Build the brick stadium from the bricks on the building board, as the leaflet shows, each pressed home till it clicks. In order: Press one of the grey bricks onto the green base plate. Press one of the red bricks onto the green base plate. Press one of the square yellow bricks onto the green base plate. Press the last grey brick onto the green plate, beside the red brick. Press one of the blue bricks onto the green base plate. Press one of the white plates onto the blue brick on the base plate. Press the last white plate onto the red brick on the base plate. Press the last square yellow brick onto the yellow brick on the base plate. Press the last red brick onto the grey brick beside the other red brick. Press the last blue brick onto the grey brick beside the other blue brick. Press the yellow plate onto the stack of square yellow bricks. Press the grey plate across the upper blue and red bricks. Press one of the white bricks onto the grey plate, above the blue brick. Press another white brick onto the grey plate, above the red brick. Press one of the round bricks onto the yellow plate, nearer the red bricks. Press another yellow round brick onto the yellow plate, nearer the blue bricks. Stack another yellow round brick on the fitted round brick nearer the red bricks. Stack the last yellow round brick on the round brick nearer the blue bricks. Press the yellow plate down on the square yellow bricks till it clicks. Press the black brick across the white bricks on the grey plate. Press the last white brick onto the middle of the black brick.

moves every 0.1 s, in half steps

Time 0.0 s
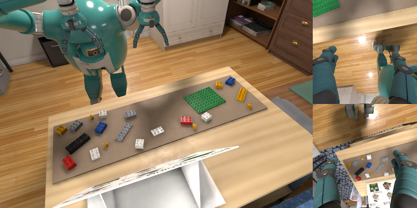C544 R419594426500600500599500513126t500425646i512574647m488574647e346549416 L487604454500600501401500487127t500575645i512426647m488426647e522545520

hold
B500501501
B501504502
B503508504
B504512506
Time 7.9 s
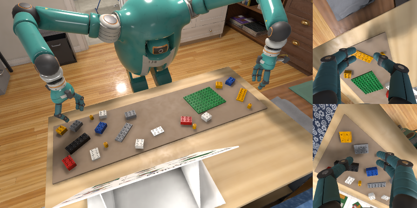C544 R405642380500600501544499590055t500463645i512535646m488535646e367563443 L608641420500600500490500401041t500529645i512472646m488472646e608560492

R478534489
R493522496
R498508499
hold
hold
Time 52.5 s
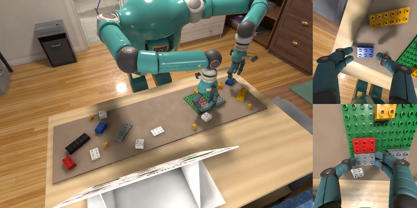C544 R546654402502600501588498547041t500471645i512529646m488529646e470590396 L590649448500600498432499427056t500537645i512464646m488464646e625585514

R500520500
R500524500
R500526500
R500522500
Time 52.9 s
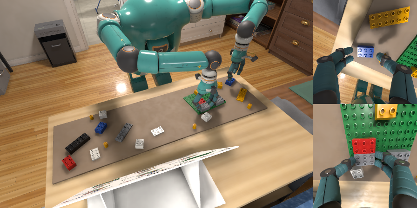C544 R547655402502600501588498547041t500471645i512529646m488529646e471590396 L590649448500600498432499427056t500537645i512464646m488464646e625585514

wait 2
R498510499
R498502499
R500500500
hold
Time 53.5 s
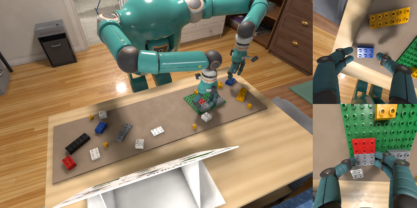C544 R547655402501600501588498547041t500470645i512529646m488529646e471590396 L590649448500600498432499427056t500537645i512464646m488464646e626585514

hold
hold
R500500500t500522494i500483496m500483496 L493512502502500501500
Rt500507498i500494499m500494499 L489524503
Rt500499500i500501500m500501500 L491532502502500501500
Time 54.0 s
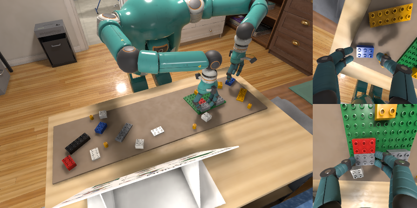C544 R547655402501600501588498547042t500470645i512529646m488529646e471590396 L589652448500600499432499427056t500537645i512464646m488464646e626586514

R500496500t500498500i500502500m500502500 L496532501
R500482500t500497500i500503500m500503500 L498520499
R500468500t500496500i500504500m500504500 L500508500
R500466500t500495500i500505500m500505500
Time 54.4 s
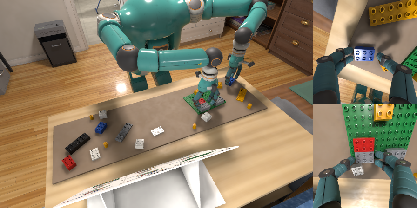C544 R547651402501600501588498547049t500467645i512532646m488532646e471588396 L588656448499600499432499427056t500537645i512464646m488464646e626588513

R500474500
R500484500
hold
hold
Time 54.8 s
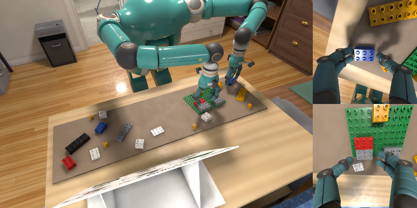C544 R547647402501600501588498547056t500463645i512536646m488536646e471586396 L588656448499600499432499427056t500537645i512464646m488464646e626588513

hold
Rt500498502i500502501m500502501
Rt500489504i500511503m500511503
Rt500476503i500520502m500520502
Rt500471501i500531500m500531500
Rt500475498i500529498m500529498
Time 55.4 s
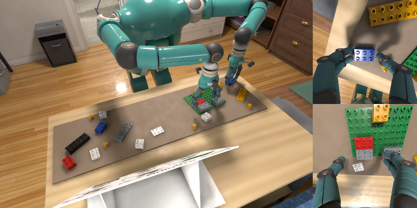C544 R547647402501600501588498547106t500438649i512560649m488560649e471586396 L588656448499600499432499427056t500537645i512464646m488464646e626588513

hold
Rt500490497
Ri500502499m500502499
Rt500497499
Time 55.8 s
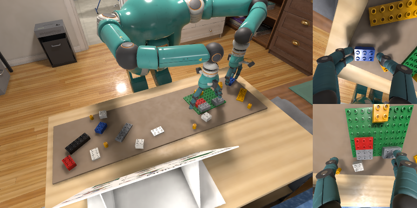C544 R547647402501600502588498547126t500425646i512574647m488574647e471586396 L588656448499600499432499427056t500537645i512464646m488464646e626588513

R493494496500502500500t500511500i500491500m500492500 Lt500492500i500508500m500508500
R478480489500508500500i500488500m500488500 L500502500t500488500i500512500m500512500
R456470479500518500500t500511500i500489500 Li500512500m500512500
R433472467500528500500t500508499i500490499m500490499e435478479 Lt500493498i500505499m500505499
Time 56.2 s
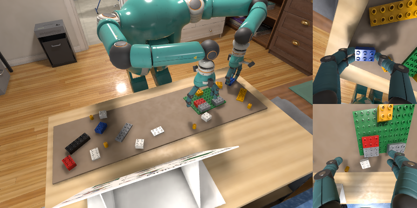C544 R540643399501600501592498539108t500437646i512562647m488562647e466584394 L589656449500600499432499427044t500531646i512470647m488470647e626588513

R415480458500534500500t500507499i500490499m500490499e417480477 Lt500483494i500512496m500512496
R406484453500538500500i500489500m500489500e408484481 Lt500473489i500520493m500520493
R403488454502538501500t500506500i500488500m500488500e406488486 L498490499t500473490i500521494m500521494
R404490452501538502500t500506500i500488497m500488497 L497472497t500472490i500522494m500523494
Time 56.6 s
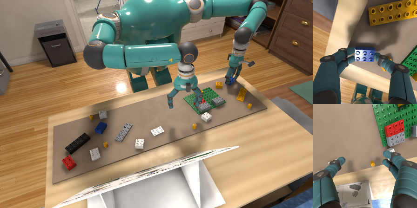C544 R522640390502600501599498515090t500444645i512551647m488551647e446580390 L588656448499600499432499427042t500529645i512471646m488471646e626588513

R402492452499540502500t500508500i500488493m500488494 L484462485501506498500
R402494452499540502500t500508500i500488487m500487487 L465464464501512498500
R402496452500538500500t500509498i500488486m500488486 L443472441501518498500m500523493
R404498452502538501500t500509495i500496493m500491490e416490515 L428482426501524498500
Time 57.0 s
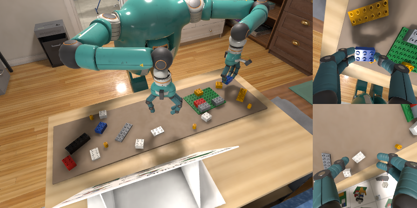C544 R498638378502600500598498482061t500454645i512532633m488532633e425579391 L579648439501600500425500434042t500529645i512471646m488471647e624590502

R404498452501540502500t500509491i500496495m500497495e423488519 L420494420501528498500e462524382
R404498452499540502500t500510488m500499499e427492522 L420502420501528498500
R402500452499538502500t500511492i500499499m500498499e430494525 L430506429501524498500
R402502452500538500500t500510500i500495498m500493498e436496525 L440512442498518499500
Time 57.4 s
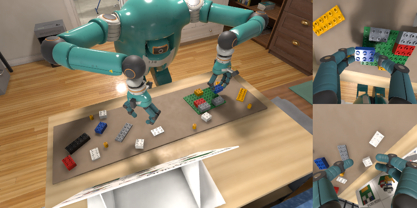C544 R477638367501600500589499454045t500467633i512531631m488529630e409577396 L563648423502600500413502450042t500529645i512471646m488471647e615595478

R404504452500540500500t500498501i500499500m500499500e439496528 L460518461498512499500
R404506452499540502500t500499496e448496526 L481524480498508499500
R404506452499538502500t500499494m500503501e455496526 L493522494
R404508452500538500500t500501497i500499500m500501500e459496525
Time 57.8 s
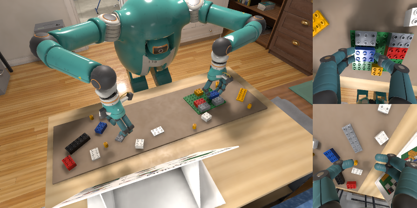C544 R456639356501600500571500430044t500468630i512529630m488529630e397576402 L559653419502600499411502454042t500529645i512471646m488471647e610598472

R404512452500538500500t500506499i500494498m500495498e466498521
R406514453499538502500t500499500i500499500m500499500
R416522458499534502500t500506497i500497499m500497499
R431528467499528502500t500499499i500504501m500504501
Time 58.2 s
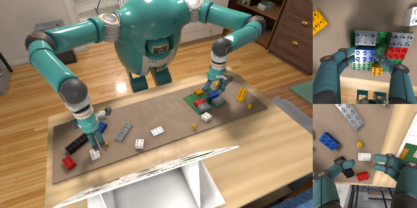C544 R437644347500600500550500413038t500471629i512526630m488526630e391577405 L559653419502600499411501454042t500529645i512471646m488471647e610598472

R451528475500520500500m500503501
R475528486500510500500
R491522495
R498512499
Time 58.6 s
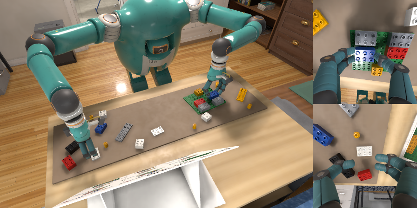C544 R432648344500600501544501410042t500470629i512529630m488529631e390579406 L559653419502600499411501454042t500529645i512471646m488471647e610598472

hold
hold
hold
L504502495503500503500
L504504493
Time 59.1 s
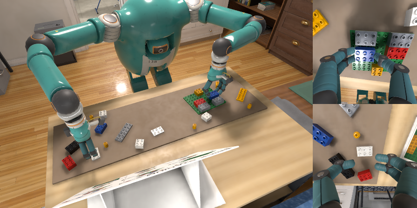C544 R432649344500600500544500410042t500470629i512529630m488529631e390579406 L559653418501600500411501454042t500529645i512471646m488471647e610598472

R500498500500502500500 L502506492503500503500
L502506494
R500500500 L503504497500500500500
L502504499
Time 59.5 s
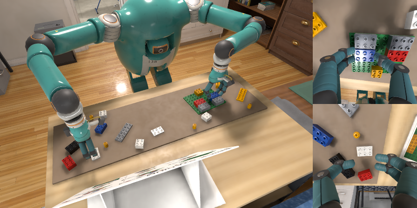C544 R432649344500600500543500410042t500470629i512529630m488529631e390579406 L560654417500600501411501454042t500529645i512471646m488471647e610598472

L500506500
L500508500
L500512500
L500516500
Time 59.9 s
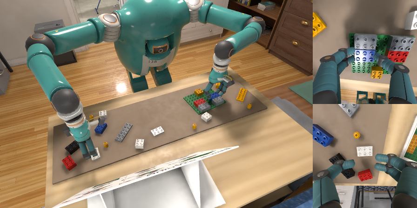C544 R432649344500600500543500410042t500470629i512529630m488529631e390579406 L560655417500600501411500454042t500529645i512471646m488471646e610599472

L500522500
L500524500
L500522500
hold
L500522500
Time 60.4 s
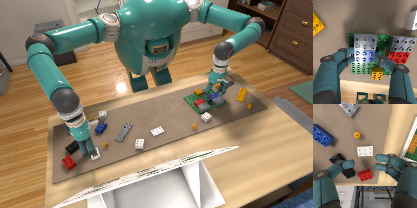C544 R432649344500600500543500410042t500470629i512529630m488529631e390579406 L560655417501600500411501454042t500528645i512470646m488470646e610599472

L500520500
L500512500
L500502500
L500500500
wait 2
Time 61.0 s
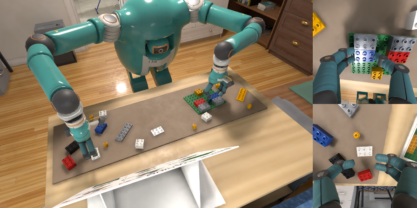C544 R432649344500600500543500410042t500470629i512529630m488529631e390579406 L560655417500600501411501454042t500529645i512470646m488470646e610599471

hold
R504516501 L500500500t500479494i500517496m500517496
R508534502498500501500 Lt500493498i500506499m500506499
R506544502 Lt500501500i500499500m500499500
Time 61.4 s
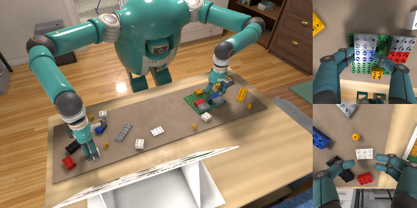C544 R433653344499600499543500410042t500470629i512530630m488529631e390580405 L560655417500600501411501454043t500530645i512470646m488470647e610599472

R502544501 L500498500t500502500i500498500m500498500
R500538500 L500484500t500503500i500497500m500497500
R500526500 L500468500t500503500i500496500m500496500
R500514500 L500464500t500505500i500496500m500496500
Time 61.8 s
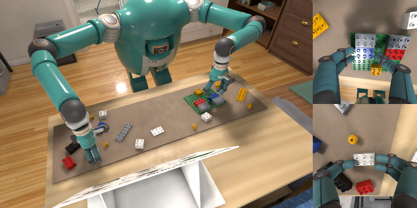C544 R433660345499600499543500410042t500470629i512530630m488529631e391583405 L560651417500600501411501454050t500533645i512466646m488466647e610597471

L500472500
L500484500
hold
hold
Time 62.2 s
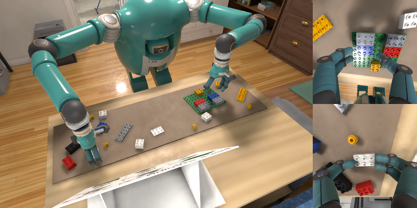C544 R433661345499600499543500410042t500470629i512530630m488529631e391583405 L560648417500600501411501454055t500536645i512464646m488464647e610595471

Rt500506500i500496500m500496500 L508480509500506500500t500496500i500504500m500504500
R500502500i500495500m500495500 L521460521500512500500i500505500m500505500
Rm500495500 L544456542500522500500t500496500
Rt500503500i500495500m500495500 L563464563500534500500t500496500i500505500m500505500
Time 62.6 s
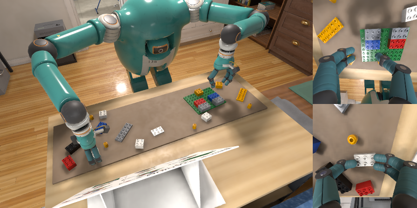C544 R433661344500600499543500410035t500474630i512526630m488526631e391583405 L567640424501600500406501466048t500533645i512469647m488469647e614592477

Rt500498500i500500501m500499500 L576476575500540500500t500499500i500501500m500501500
Rt500500499i500499500m500498499 L579486578502542501500t500495499i500504499m500504499
Rt500503497i500497498m500497498 L579492578501542502500t500500501i500501500m500501500
Rt500502499i500498499m500498499 L575498577499542502500t500497500i500503500m500503500
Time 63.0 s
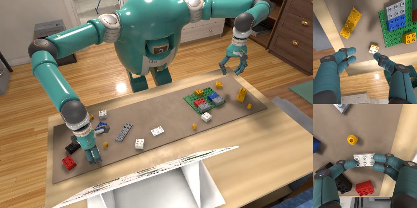C544 R433661344500600499543500410034t500473629i512525630m488525630e391583405 L582637438500600500400500493042t500529645i512471646m488471646e623586499

Rt500503499i500497499m500497499 L567504568500538500500t500500501i500501501m500501501
R500496500t500504499m500496499 L555508554502530499500t500497500i500502500m500502500
R502480501i500496499 L536516534502520501500t500500501i500499500m500499500
R509464505500496500500t500505498m500496499 L518520516500510500500t500501500i500499500m500499500
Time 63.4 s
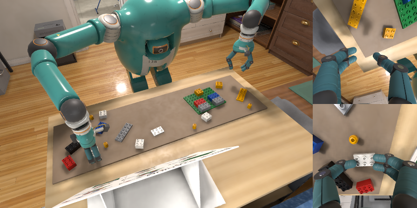C544 R433658345499600499544500410034t500473629i512525630m488524630e391583405 L594640451500600500401499516040t500529646i512472647m488472647e625581517

R530456517500488500500e501478502 L507514506t500501500i500499500m500499500e499500510
R553458531500480500500e507478498 Le499492504
R575466541500474500500
R589474550500470500500 L500500500
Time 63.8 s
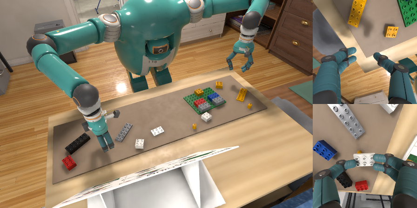C544 R446650352500600499558499418034t500473629i512525630m488524630e392579405 L594641451500600500401500517041t500529646i512472647m488472647e625580519

R595480553502466501500
R597484554502466499500
R597488554501466498500e539498474
R595490553500466500500e547498475
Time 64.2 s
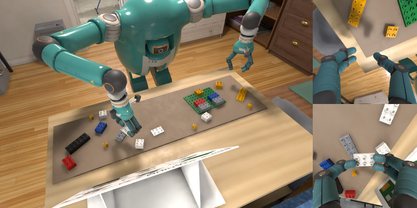C544 R467646364500600499577499436034t500473629i512525630m488524630e399579400 L594641451500600500401500517041t500529646i512472647m488472647e625580519

R595490553500464500500e552502474
R597494554502464499500e561506472
R597496554502466499500
R597496554501466498500
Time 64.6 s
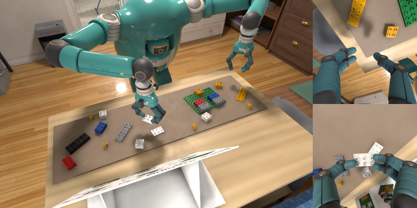C544 R488645376501600500591499458034t500473629i512525630m488524630e412580394 L594641451500600500401500517041t500529646i512472647m488472647e625580519

R597498554501466498500
R597498554500466500500
R597498554500466500500e588500487
R597500554501466498500
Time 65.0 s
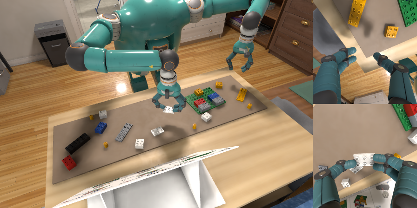C544 R509644388501600500599499483034t500473629i512525630m488524630e430581390 L594641451500600500401500517041t500529646i512472647m488472647e625580519

R597500554501466498500
R595502553500466500500
R595502553500466500500
R597504554501464498500e597504517
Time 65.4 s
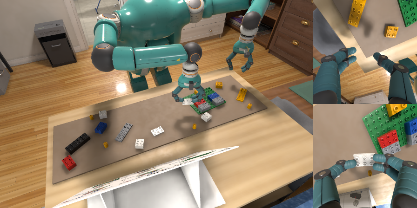C544 R529645400501600501600499509034t500473629i512525630m488524630e451583391 L594641451500600500401500517041t500529646i512472647m488472647e625580519

R597504554501464498500e595500524
R597506554501466498500
R595510553499468498500
R588514549499468498500
